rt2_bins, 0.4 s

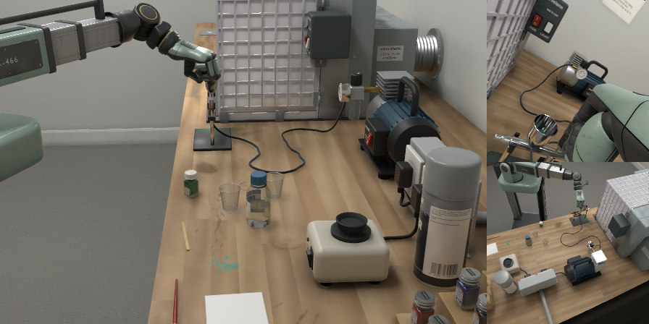R 333 599 1030, 25 10 -96, 95 17 26, 0, tips 21 44 80, 17 48 125, 6 43 75, -10 40 66. Camera 1004 -724 1442, -37 85 -39, 92 40 -1

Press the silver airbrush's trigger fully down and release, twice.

0 131 123 171 128 128 128 255 128 128 128 128 127 128 128 128 128 128 128 128
